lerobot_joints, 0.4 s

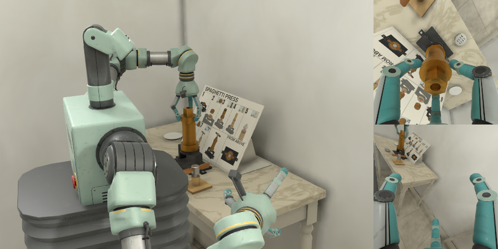R joints -11 39 53 135 -95 95 -144, 325 -308 284, 60 77 -21, 78 -62 -5, 142, tips 0 -82 147, 71 41 147, -71 41 147. L joints -43 108 41 90 -110 105 159, 427 532 219, -1 0 -100, -100 -1 1, 64, tips 0 39 146, 35 -20 147, -35 -20 146. Torso joints 301. Base. Camera -118 -1155 807, 29 90 -33, 95 -32 -4
{"right_j1.pos": -10.9, "right_j2.pos": 38.6, "right_j3.pos": 53.3, "right_j4.pos": 135.0, "right_j5.pos": -94.6, "right_j6.pos": 94.9, "right_j7.pos": -143.7, "right_grip.pos": 100, "right_thumb_x.pos": 0.0, "right_thumb_y.pos": -81.8, "right_thumb_z.pos": 146.7, "right_index_x.pos": 70.7, "right_index_y.pos": 40.8, "right_index_z.pos": 146.7, "right_middle_x.pos": -70.7, "right_middle_y.pos": 40.8, "right_middle_z.pos": 146.7, "left_j1.pos": -43.0, "left_j2.pos": 108.1, "left_j3.pos": 40.8, "left_j4.pos": 89.5, "left_j5.pos": -109.7, "left_j6.pos": 104.9, "left_j7.pos": 158.7, "left_grip.pos": 45, "left_thumb_x.pos": 0.0, "left_thumb_y.pos": 39.0, "left_thumb_z.pos": 146.4, "left_index_x.pos": 35.1, "left_index_y.pos": -20.1, "left_index_z.pos": 146.7, "left_middle_x.pos": -35.1, "left_middle_y.pos": -20.2, "left_middle_z.pos": 146.5, "t1.pos": 300.8, "forward.pos": 0.0, "left.pos": 0.0, "turn_left.pos": 0.0}

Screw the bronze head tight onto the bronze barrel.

{"right_j1.pos": -10.9, "right_j2.pos": 38.6, "right_j3.pos": 53.3, "right_j4.pos": 135.0, "right_j5.pos": -94.6, "right_j6.pos": 94.9, "right_j7.pos": -143.8, "right_grip.pos": 100, "right_thumb_x.pos": 0.0, "right_thumb_y.pos": -81.8, "right_thumb_z.pos": 146.7, "right_index_x.pos": 70.7, "right_index_y.pos": 40.8, "right_index_z.pos": 146.8, "right_middle_x.pos": -70.7, "right_middle_y.pos": 40.8, "right_middle_z.pos": 146.8, "left_j1.pos": -41.9, "left_j2.pos": 108.8, "left_j3.pos": 38.9, "left_j4.pos": 89.5, "left_j5.pos": -108.6, "left_j6.pos": 103.9, "left_j7.pos": 141.9, "left_grip.pos": 32, "left_thumb_x.pos": 0.0, "left_thumb_y.pos": 16.0, "left_thumb_z.pos": 139.0, "left_index_x.pos": 5.1, "left_index_y.pos": -3.0, "left_index_z.pos": 134.3, "left_middle_x.pos": -5.4, "left_middle_y.pos": -3.2, "left_middle_z.pos": 134.1, "t1.pos": 300.8, "forward.pos": 0.0, "left.pos": 0.0, "turn_left.pos": 0.0}
